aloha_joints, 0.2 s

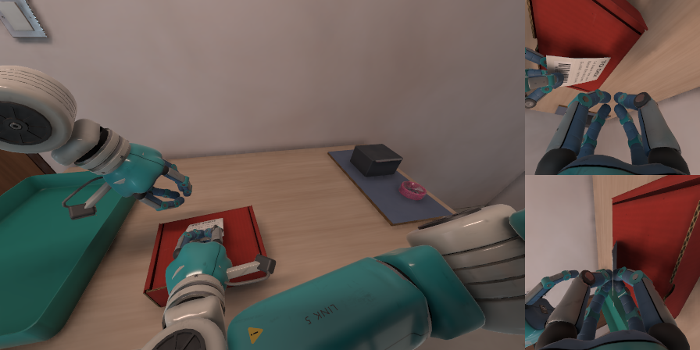R joints 22 5 -80 94 -42 -94 -44, 365 -9 910, 89 -11 -44, -21 76 -62, 1, tips 0 -7 123, 8 0 123, 0 8 123, -7 0 123. L joints 74 34 -93 95 70 -38 -30, 454 18 955, 17 -45 -87, 43 84 -35, 12, tips 0 12 123, 12 0 123, 0 -13 123, -13 0 123. Torso joints 591. Base. Head -23 38. Camera 155 -34 1198, 73 -31 -61, -39 -92 0
[1.297, 0.602, -1.627, 1.660, 1.228, -0.668, -0.530, 0.09, 0.000, 0.012, 0.123, 0.012, 0.000, 0.123, 0.000, -0.013, 0.123, -0.013, 0.000, 0.123, 0.391, 0.085, -1.388, 1.647, -0.732, -1.647, -0.768, 0.01, 0.000, -0.007, 0.123, 0.008, 0.000, 0.123, 0.000, 0.008, 0.123, -0.007, 0.000, 0.123, 0.591, 0.000, 0.000, 0.000, -0.406, 0.660]

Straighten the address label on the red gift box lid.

[1.220, 0.557, -1.630, 1.630, 1.086, -0.620, -0.456, 0.10, 0.000, 0.012, 0.123, 0.012, 0.000, 0.123, 0.000, -0.013, 0.123, -0.013, 0.000, 0.123, 0.374, 0.081, -1.407, 1.612, -0.747, -1.627, -0.737, 0.00, 0.000, -0.003, 0.121, 0.002, -0.001, 0.119, -0.001, 0.003, 0.120, 0.000, 0.000, 0.119, 0.591, 0.000, 0.000, 0.000, -0.406, 0.660]
